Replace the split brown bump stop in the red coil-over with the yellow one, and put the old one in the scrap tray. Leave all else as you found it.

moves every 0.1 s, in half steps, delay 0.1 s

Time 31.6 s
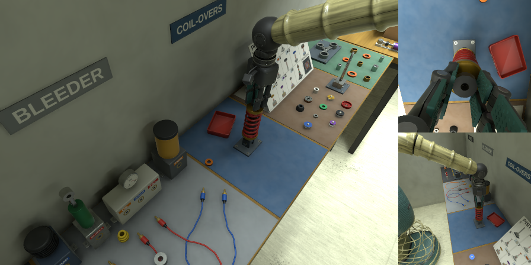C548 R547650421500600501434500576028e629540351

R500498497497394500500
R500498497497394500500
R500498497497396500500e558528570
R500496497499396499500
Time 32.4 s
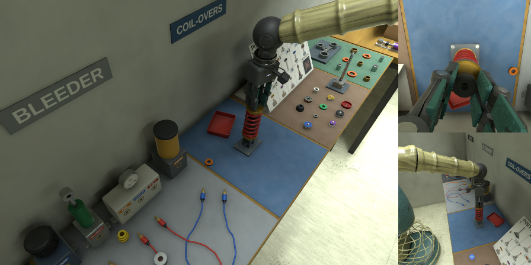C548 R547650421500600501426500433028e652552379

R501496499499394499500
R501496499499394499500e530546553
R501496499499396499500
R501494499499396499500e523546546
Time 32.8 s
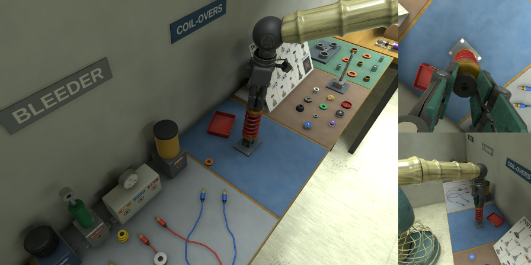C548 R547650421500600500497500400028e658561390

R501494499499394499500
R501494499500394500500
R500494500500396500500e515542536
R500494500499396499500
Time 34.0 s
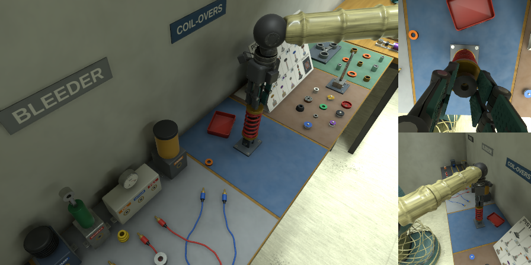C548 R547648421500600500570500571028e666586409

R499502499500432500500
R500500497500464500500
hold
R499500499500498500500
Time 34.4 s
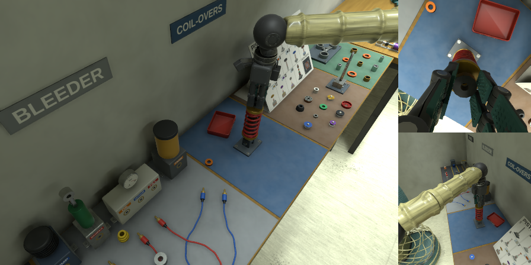C548 R547649421500600500536500593028e667589410

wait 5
R500498497
hold
hold
hold
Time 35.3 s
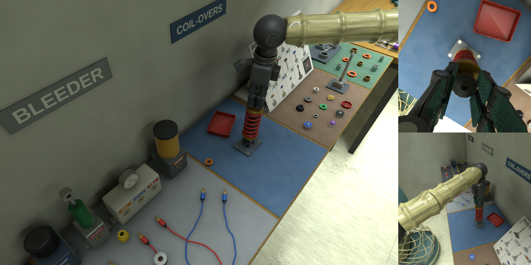C548 R547649421500600500536500593028e666588410

R499496499
R499492499
hold
hold
hold
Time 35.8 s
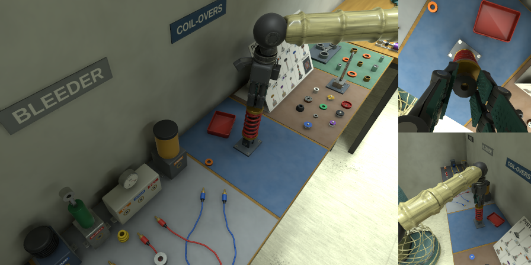C548 R547648421500600500536500593028e666588410

R500486500
R506472500500502500500
R524468498500504500500
R545476498500504500500e544500500
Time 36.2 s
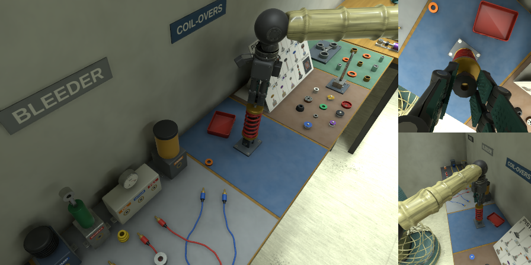C548 R549643421500600500537500593028e669586409

R565498500500504500500e561512505
R576524500499506499500e572522507
R581544498499508499500e580530508
R581558498499508499500e580538508
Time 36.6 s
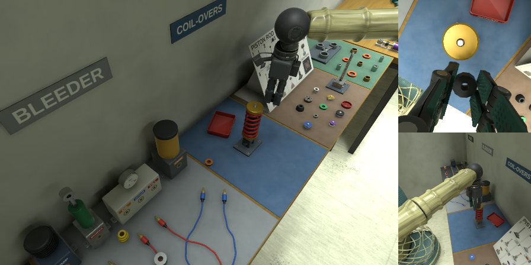C548 R565648421500600500541500591028e684591410

R572572499500508500500e570542507
R561584499501508499500e558542508
R542592498500506497500e540542510
R530598497499506499500
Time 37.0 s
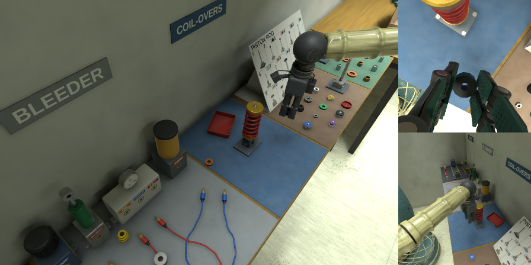C548 R578666421500600500546500589028e697600412

R515602498500508500500
R507600498500508500500
R501596499500506500500e496536516
R499586499501506501500
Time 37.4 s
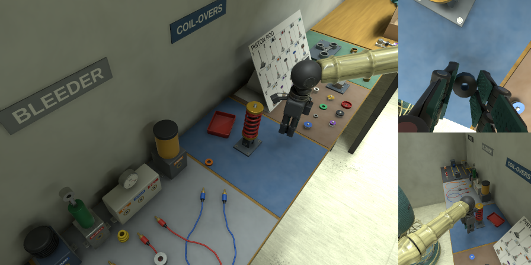C548 R580688421501600500551500586028e698608415

R501568499
R501548499500502500500
R499534499500502500500
R499526499
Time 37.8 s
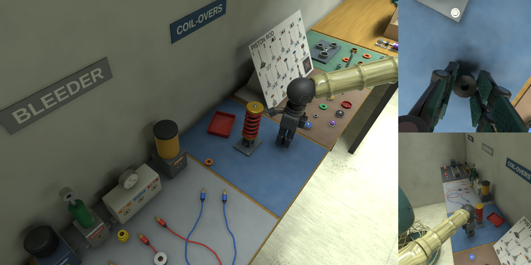C548 R581700421501600500553500585028e696611417

R500514500
hold
hold
hold
R499500499500500500519
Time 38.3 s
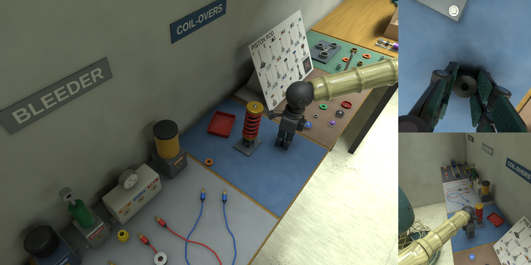C548 R581702421500600500553500585028e696611417

hold
hold
hold
R501490499
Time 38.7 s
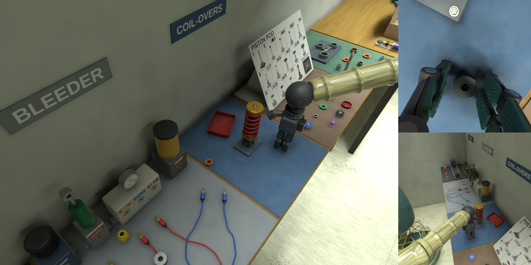C548 R580702421500600500553500585047e695611417

R500474500
R497452500503502503504e511490494
R493430499507504507500e521482489
R486412498510506512506e522476485
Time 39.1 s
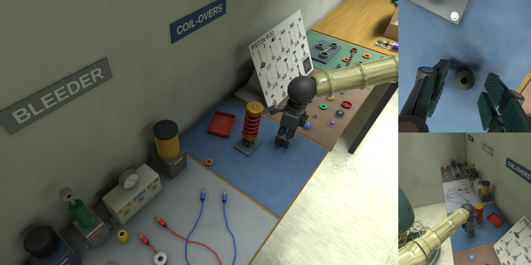C548 R580693421498600503554499584051e698609416

R479398497513510515500e521470484
R476394497516510515506e515468484
R473392497516510518500e514466483
R469394498516510518507e508464483
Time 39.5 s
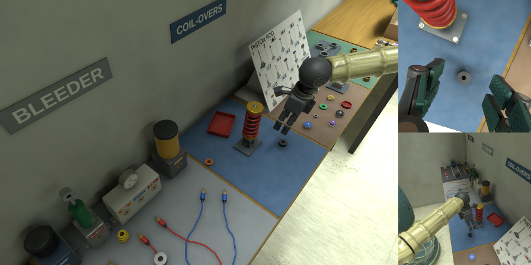C548 R575670421486598514561497580064e702602412

R465396497516510518500e499464483
R453404495515510519505e488464486
R440416494514510521500
R430446493513510518505
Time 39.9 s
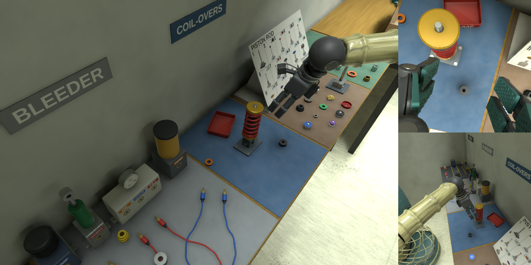C548 R565649420474593527567498574077e700594409

R422482490513508518500
R428506493512506517500
R449516493508506512503e465498506
R472516495503504508500e480504506
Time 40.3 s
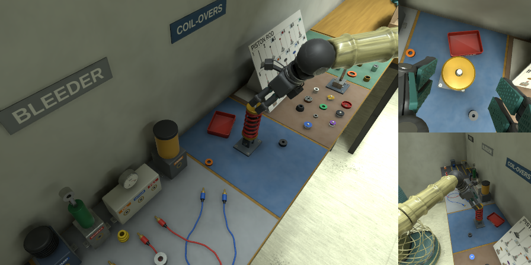C548 R551647418466587536572499570085e689589408

R489510498502500504500
hold
hold
hold
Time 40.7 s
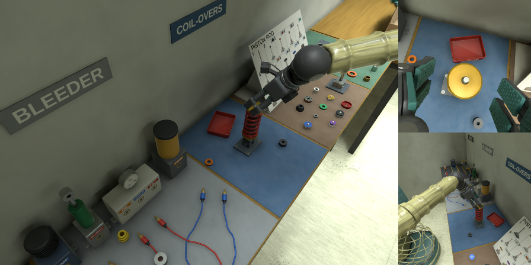C548 R549649418464586536572500570085e689589409

R497512503500500500497
R496526504
R493544507500500500496
R492558512500500500496e488522513
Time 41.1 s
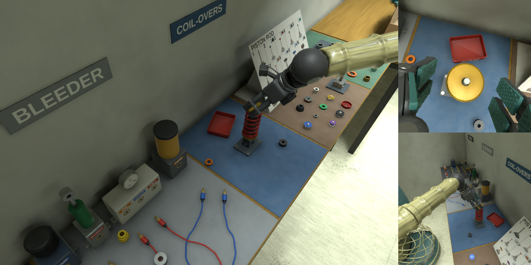C548 R548654419464586536572500570079e687590410

R493566510e486526515
R493564507e488522513
R496550502e490516510
R499534499e495512506
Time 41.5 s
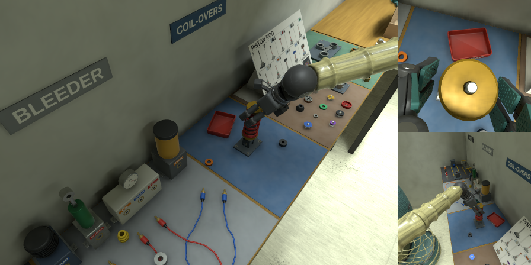C548 R547667421464586536572500570078e684595413

R501518499e497508503
hold
hold
R500498497500500500460
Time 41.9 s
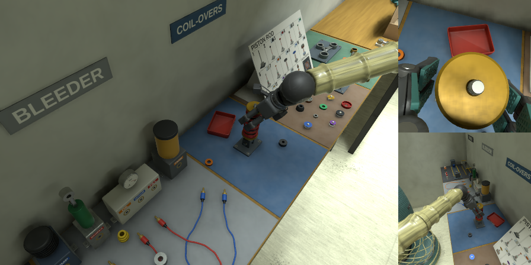C548 R547670421464586536572500570078e684596413

R499498499500500500460
R500500500500500500460
R500500500500500500460
R500498500501500499490
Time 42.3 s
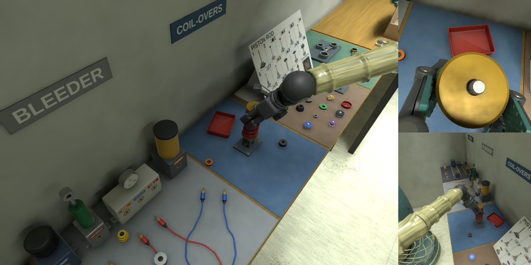C548 R547670421464586536572501570053e685596413

R500488500501500499490
R499474499501500499490
R500456497
R500442497e508484491
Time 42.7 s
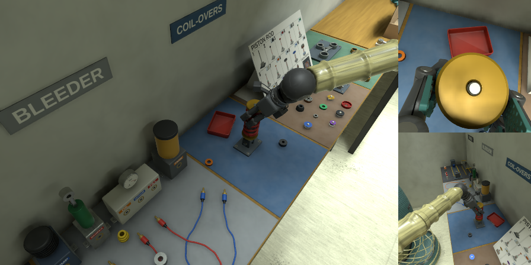C548 R547665421465586536572500570053e685594412

R499426499e510482490
R500414500e509476487
R501408499e509472484
R500408497e505472483
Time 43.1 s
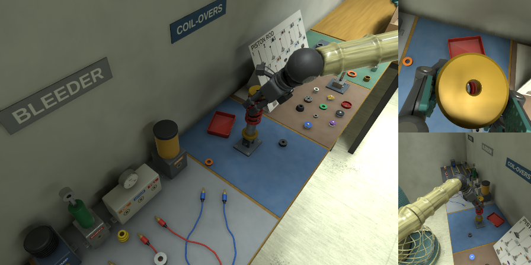C548 R547650421465586536571500570053e686591410

R499418499
R499430499
R499448499
R499464499
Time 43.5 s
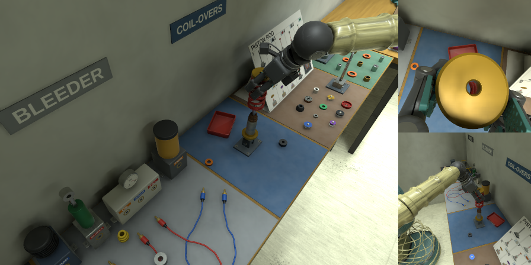C548 R547633421465586536571500570053e687584406

R499482499
hold
R501496499
R501496499
hold
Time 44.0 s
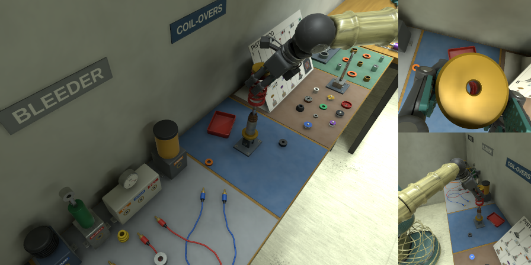C548 R547631421465586536571500570053e687583405

hold
R498498485
R497498468500498500500e497498500
R495498446e496494499
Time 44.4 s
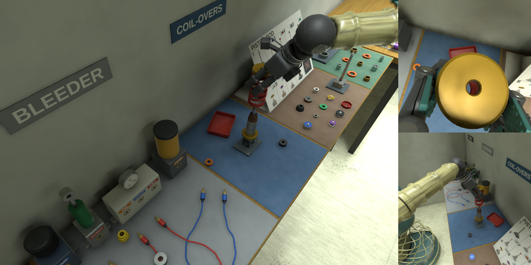C548 R547631418464586536571500570053e687583405

R493500431500496500500
R493506425500494500500
R493514428500494500500
R494536439500494500500e487500502
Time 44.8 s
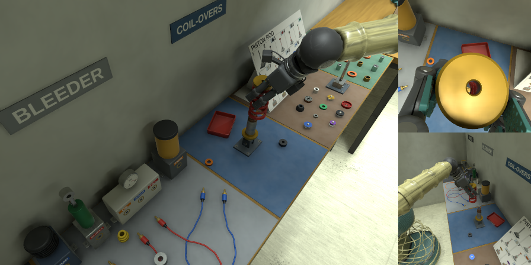C548 R545633403463586535569500573053e685579404

R495562452500494500500e486512509
R497582462499494501500e485520513
R497590465499492501500e485524516
R497592470499492499500e481526518
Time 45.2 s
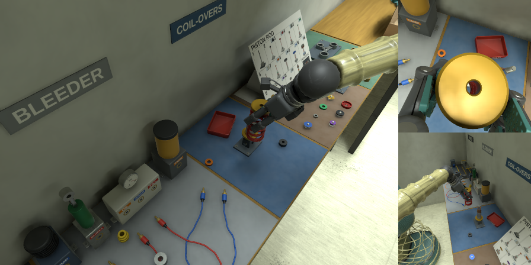C548 R544650394461586533565500576053e681583406

R499596475499494499500e477528519
R499594477500494500500e477530519
R499592477500492500500e475530518
R499582480500494500500e477528516
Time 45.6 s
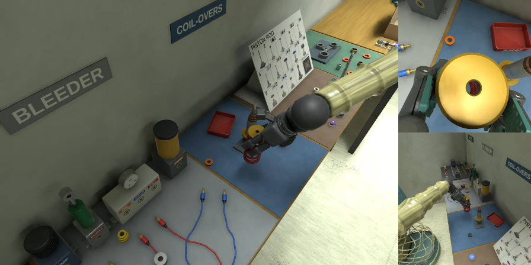C548 R544672389460586531561500579053e675590410

R499570483500496500500e478526515
R501552490500496500500
R501536496
R501526499
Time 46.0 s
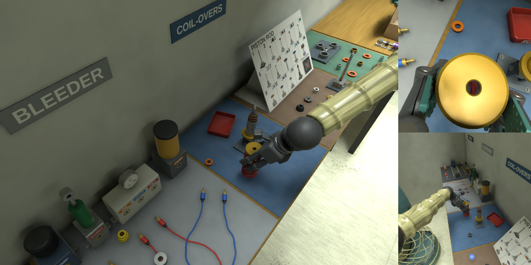C548 R544684387459586530559500581053e671594413

R501522499
R501512499
hold
hold
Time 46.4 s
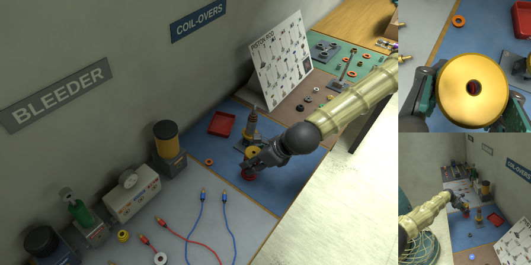C548 R544688387459586530559500581053e671595414

hold
R499502499500500500524
hold
hold
hold
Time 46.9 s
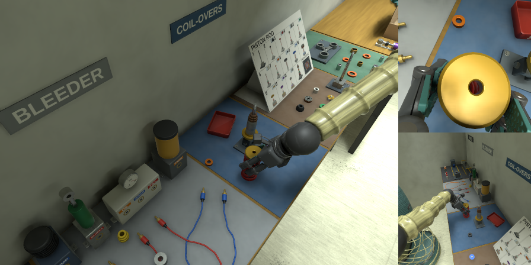C548 R544688387459586530559500581076e670595414

R500496500
R500484500
R500468500e511490494
R501448499e517484491
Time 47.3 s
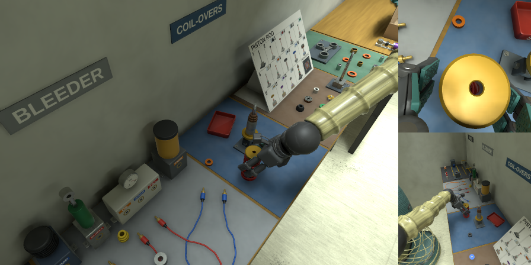C548 R544686387459586530559500581078e672594413

R500434500500500500497e519476488
R499432504500502500500e518474487
R499436513500504500494e518478487
R500432527500506500500e524480486
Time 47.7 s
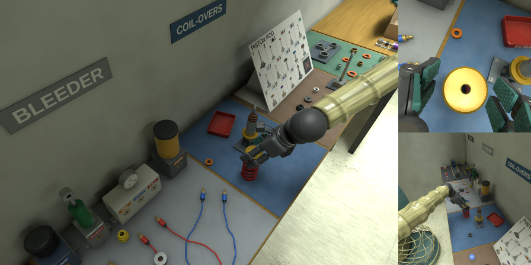C548 R544672388459586531560500580072e676589410

R501420537501506499495e526480486
R502412545501506499500e526480486
R501414555500508500496e526484489
R503428568500508500500e522492494
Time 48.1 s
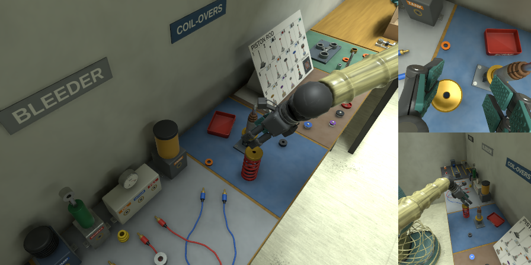C548 R544654397461586533563500577063e682585408

R504446575500508500496e518500498
R503482576500508500500e511510502
R503518571501508499497e505518510
R501548561503508500500e499526516
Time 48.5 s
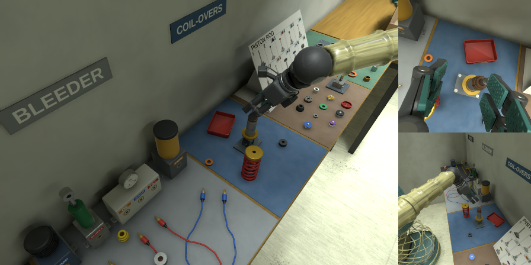C548 R545646413463586534568500573055e685587408

R503564549501506501500
R503564532500506500500
R501552517
R497542503
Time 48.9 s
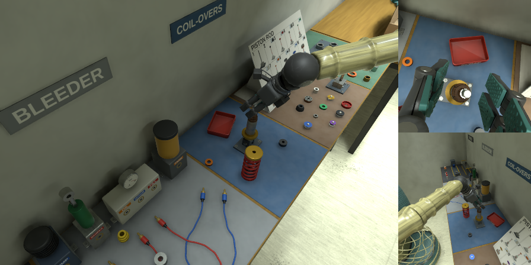C548 R546659423465586536571500570054e684592411

R499534499501500501497e496516507
R501518499
hold
hold
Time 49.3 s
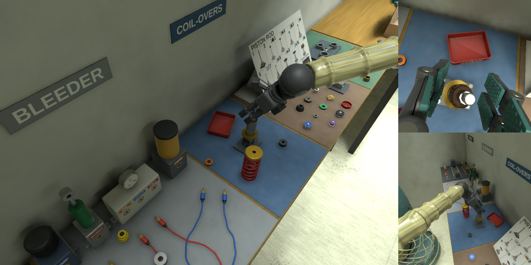C548 R546665423464586536572500570051e684594412

R500500497500500500460
R499500499500500500460
R500500500500500500460
hold
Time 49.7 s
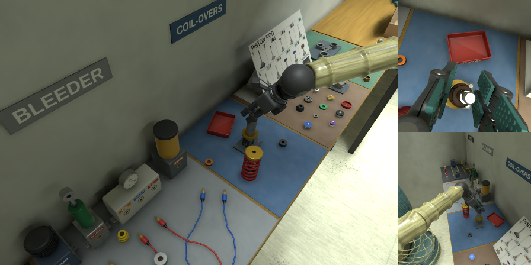C548 R546665423464586536572500570032e684594412

hold
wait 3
R499484499
R499466499
R499446499
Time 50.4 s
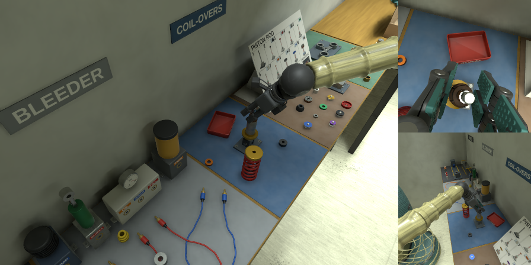C548 R546663423464586536571500570031e684592411

R499432499e507480490
R500426500e505480488
R499428501e505480488
R496440502500496497500e500486492
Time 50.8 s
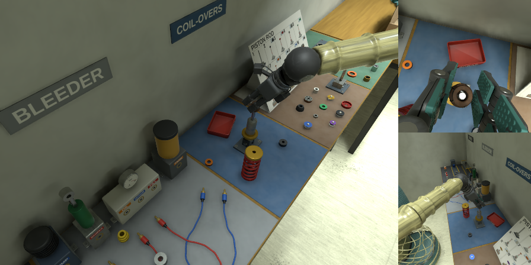C548 R546649423464586536571500570031e685588409

R490454507500492497500
R478468523499488499500
R467482538499484499500
R457506550499480499500
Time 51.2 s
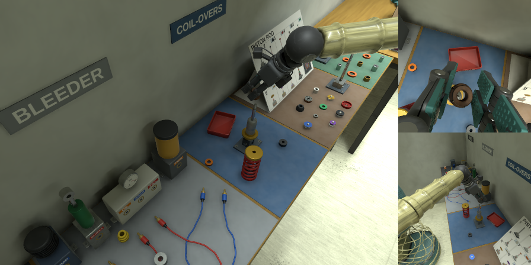C548 R542639426463587533566500575031e682587409

R447528557500478500500e458532521
R441546563500474500500e453544527
R443556564500472500500e454546526
R448554559501474501500e457544523
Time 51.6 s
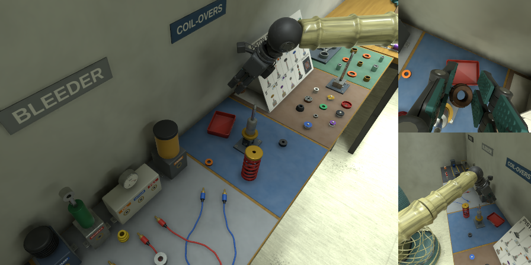C548 R531646439459588525551500586031e672595413

R457548550501478501500e461542518
R467538538501484501500
R478526523501488501500
R489512509
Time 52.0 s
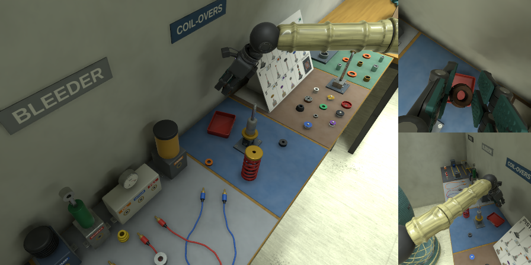C548 R522656449456588518538500592031e665602416

R496502502
hold
hold
R501512499
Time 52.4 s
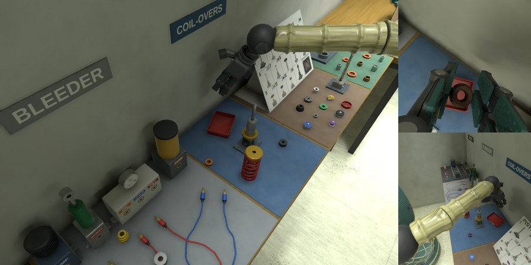C548 R521657450455587518536500593031e665602417

R501528499
R499548499
R499564499e499526510
R499582499e499534513
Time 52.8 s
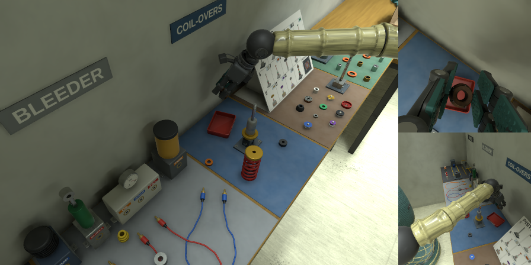C548 R521664450455587518537499593031e664606418

R501592499e496536513
R501596499e495536512
R501592499
R501580499
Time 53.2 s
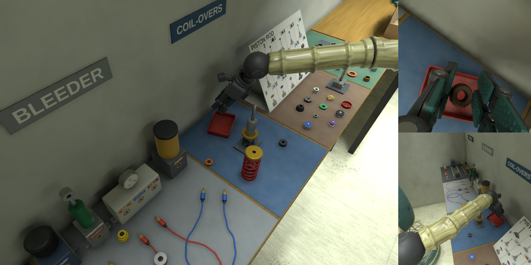C548 R521685450455588518537500593031e663613420

R501568499
R499548499
R499532499e497520506
R500516497e502514504
